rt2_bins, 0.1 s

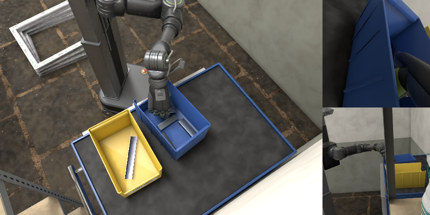R 372 -484 26, -5 10 -99, 35 -93 -11, 28, tips 16 21 113, 17 79 113, 7 50 70, -12 46 64, -26 43 58. Camera 473 -899 908, -12 43 -90, 97 24 -1

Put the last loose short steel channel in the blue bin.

0 128 128 140 128 128 128 170 128 128 128 128 128 128 128 128 128 128 128 128 128 128 128
